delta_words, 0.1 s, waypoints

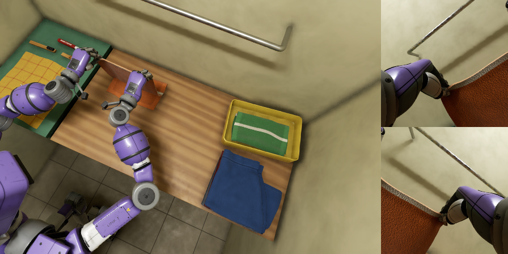R -152 739 480, 30 64 71, 25 -77 59, 0, tips 16 39 126, 21 50 126, 4 49 126, -13 46 121. L -352 738 565, 30 64 71, -25 77 -59, 0, tips 14 -36 125, 21 -49 125, 4 -48 126, -13 -47 122. Base. Camera 987, 5 94 33, 100 -5 0

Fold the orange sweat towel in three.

R left 7 down 18 near 16 tipaway 1 tipright 1t505543476i498477488m501486492r500501500 L left 7 down 18 near 16 tipaway 0 open 1t507457476i497524488m501513492 B500500500
